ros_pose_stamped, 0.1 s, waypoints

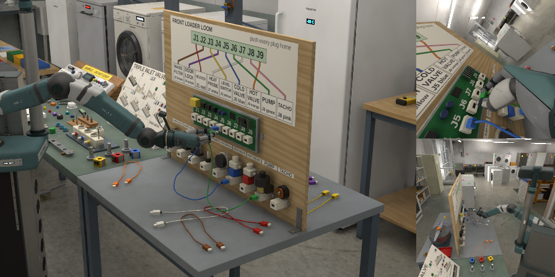R 176 846 262, -45 89 10, 88 46 -16, 5, tips 13 31 124, 16 58 126, 7 45 63. Base. Camera 2333 711 995, -94 5 -33, 6 100 -1
pose: {position: {x: 0.1765, y: 0.8457, z: 0.2618}, orientation: {x: -0.396, y: -0.540, z: -0.339, w: 0.662}}
gripper: {position: 0.0052}
thumb: {thumb_x: 0.0131, thumb_y: 0.0311, thumb_z: 0.1245}
index: {index_x: 0.0160, index_y: 0.0581, index_z: 0.1260}
middle: {middle_x: 0.0069, middle_y: 0.0446, middle_z: 0.0626}
base: {forward: 0.0000, left: 0.0000, turn_left: 0.000}

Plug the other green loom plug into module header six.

pose: {position: {x: 0.1731, y: 0.8487, z: 0.2614}, orientation: {x: -0.396, y: -0.540, z: -0.338, w: 0.661}}
gripper: {position: 0.0000}
thumb: {thumb_x: 0.0162, thumb_y: 0.0488, thumb_z: 0.1193}
index: {index_x: 0.0189, index_y: 0.0402, index_z: 0.1193}
middle: {middle_x: 0.0068, middle_y: 0.0446, middle_z: 0.0631}
base: {forward: 0.0008, left: 0.0000, turn_left: 0.000}
